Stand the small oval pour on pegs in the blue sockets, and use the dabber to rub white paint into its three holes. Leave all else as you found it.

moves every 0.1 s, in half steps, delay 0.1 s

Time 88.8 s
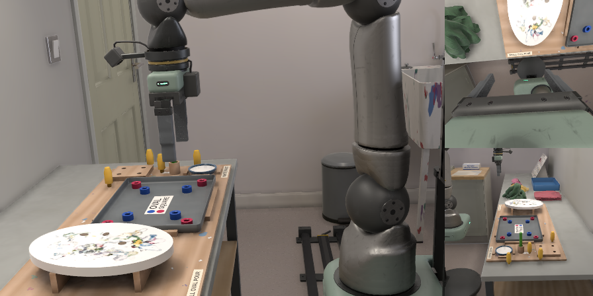C516 R477561461500600500509500600110e563505489

hold
B500497500
B500488500
B500475500
B500463501
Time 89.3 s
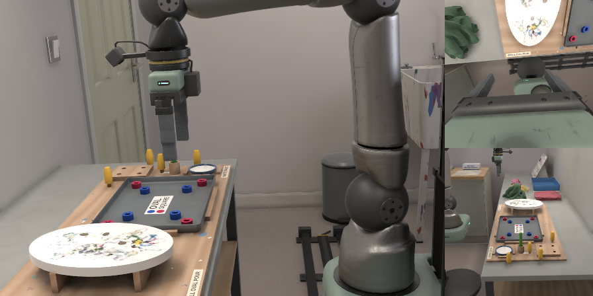C516 R477561464500600500509500600110e563505491

B500453501
B500446501
B500440500
B500437501
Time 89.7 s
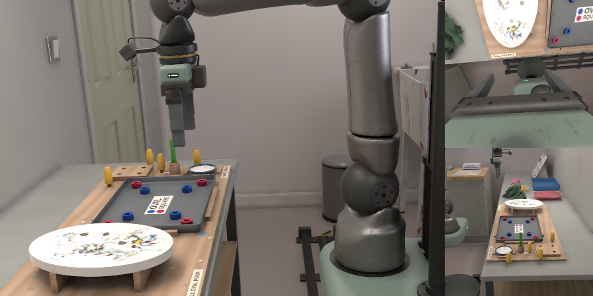C516 R479561486500600500509500600110e565505510

B500437501
B500439501
B500444501
B500450501
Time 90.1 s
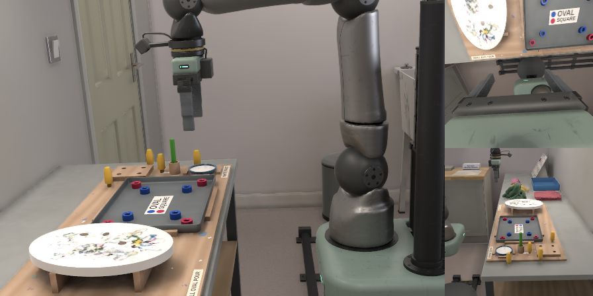C516 R482561513500600500509500600110e568505538

B500459500
B500469500
B500481500
B500492500
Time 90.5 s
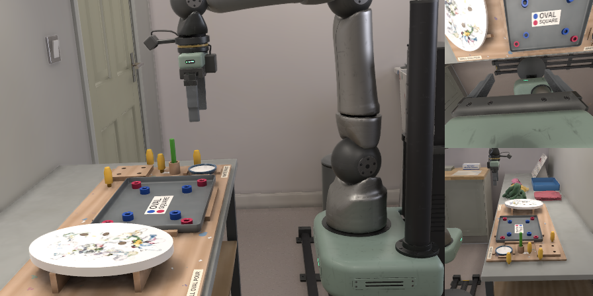C516 R484561530500600500509500600110e569505557

hold
hold
hold
hold
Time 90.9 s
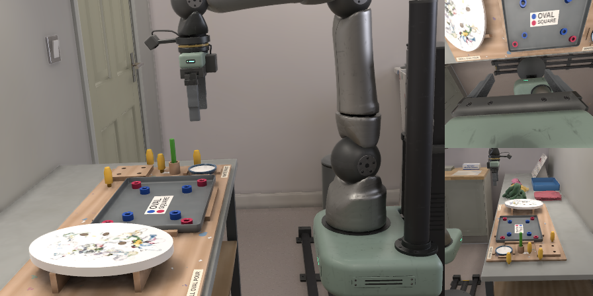C516 R484561531500600500509500600110e570505559

R495506515500500500460
R489512531500500500460
R480520558500500500460
R472528579500500500473
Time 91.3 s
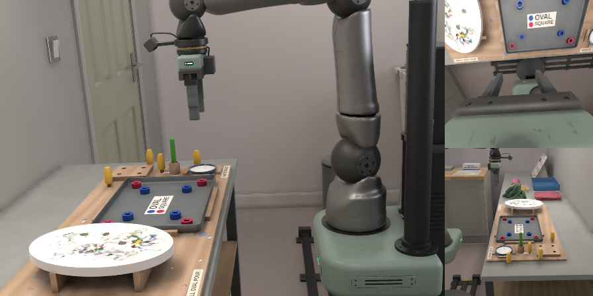C516 R482563535500600500509500600060e569505559

R469532591
R469534593
R469534593
R467532594
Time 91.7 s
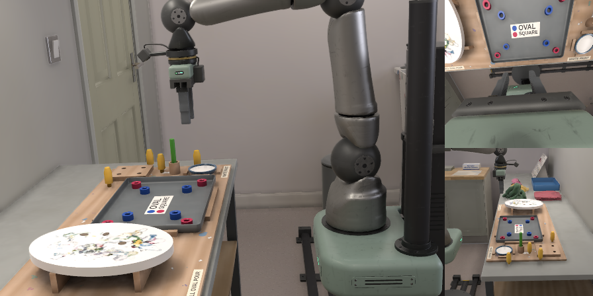C516 R475570555500600500509500600044e566505560

R467532596
R467534596
R467534594
R467534594
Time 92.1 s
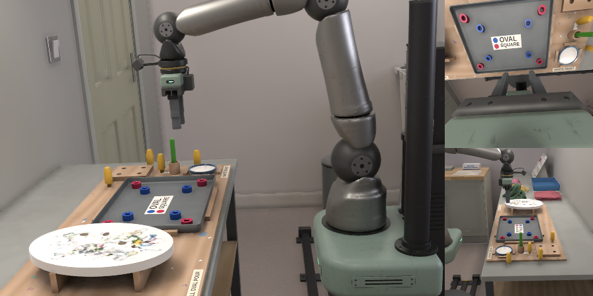C516 R467577576500600500509500600044e557506561

R467534596
R467534596
R467534594
R467534594
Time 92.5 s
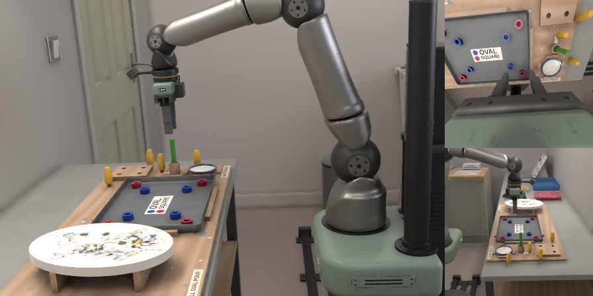C516 R461584595500600500509500600044e545510565

R467534594
R469532593
R469534593
R469538591
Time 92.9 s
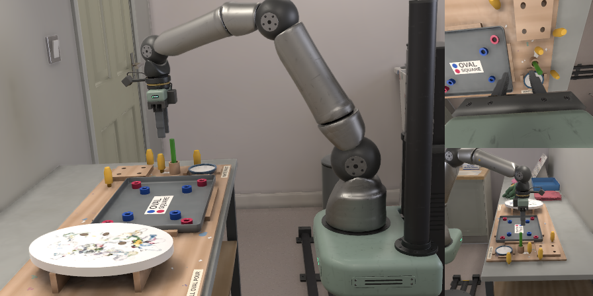C516 R452592618500600500509500600044e531516572

R473546577500502502500
R481550556
R489542531
R495528511
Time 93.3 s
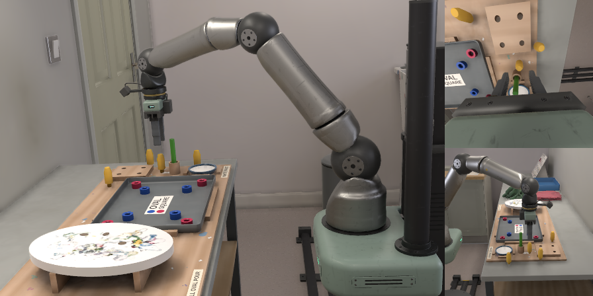C516 R447602633500600499509501600044e520524582

R500514500
R500506500
hold
hold
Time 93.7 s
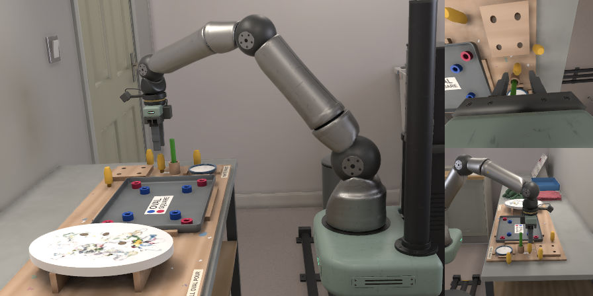C516 R447605634500600500509500600044e519525583

R500500500
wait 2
R502516496
R503532492500500498500
R503544492
R502552496
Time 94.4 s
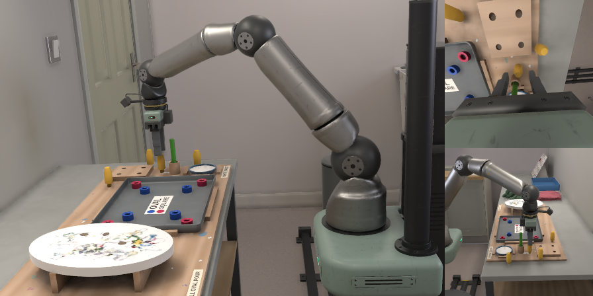C516 R447610633500600500509500600044e518526582

R502542498
R500526500
R500510500
R500504500
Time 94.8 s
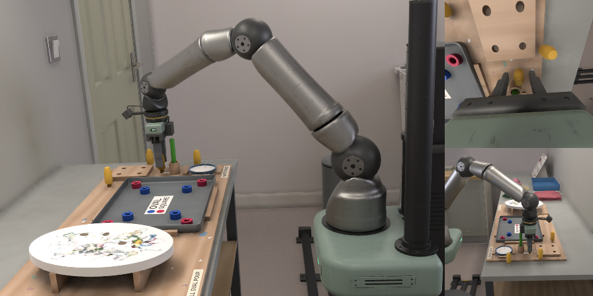C516 R447618632500600500509500600044e516527583

hold
R500500500
R500500500500500500460
R500500500500500500460
R500500500500500500460
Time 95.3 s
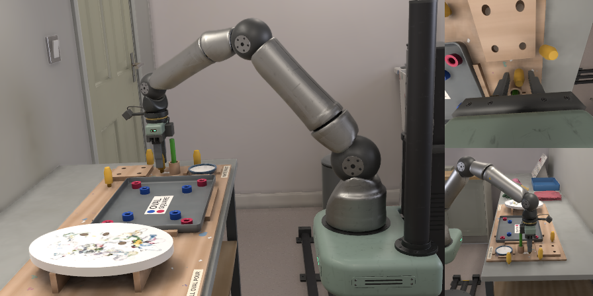C516 R448618632500600500509500600024e516527583

hold
R500498500
R500482498
R499466492
R495454466
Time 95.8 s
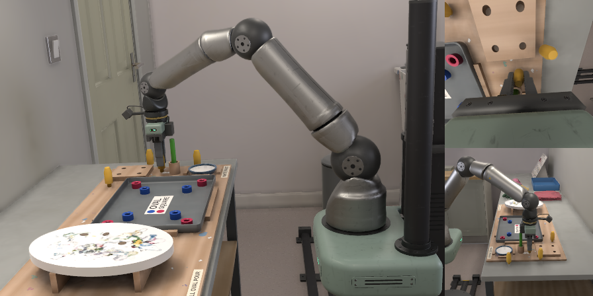C516 R447616632500600500509500600020e517527583

R490452439
R488472413
R486496397
R483506391
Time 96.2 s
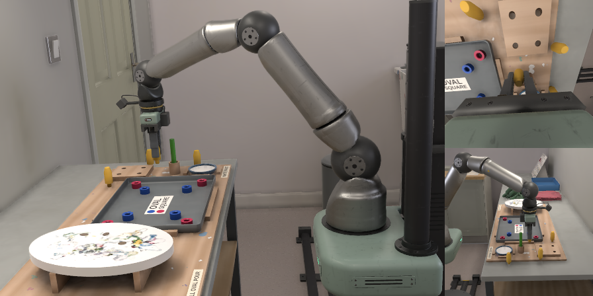C516 R446608620500600500510500600020e520523576

R483508391
R484508399500500500500
R487508411
R492504438
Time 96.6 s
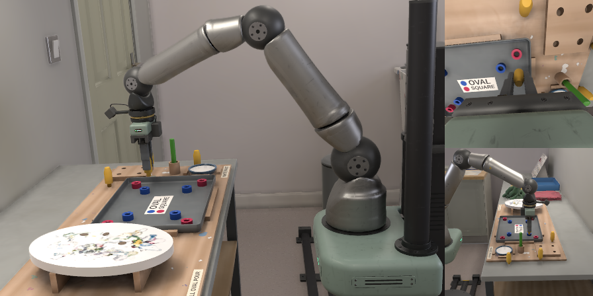C516 R442609596500600500510500600020e522520567

R495502464
R496500484
R499500494
R500500498
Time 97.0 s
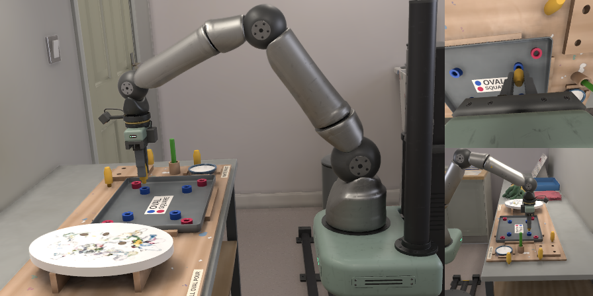C516 R441610587500600500510500600020e523520564

hold
hold
hold
R500510500
R498518502
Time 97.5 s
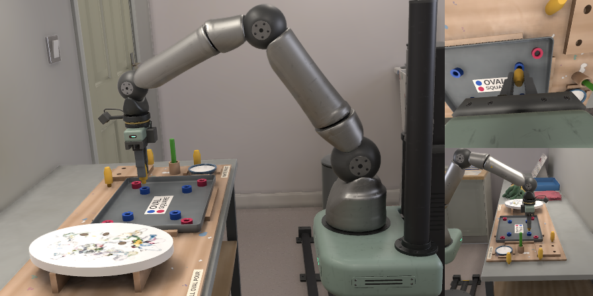C516 R441610586500600500509500600020e523520564

R498520502e491506493
R500520500
R500522498
R500522500
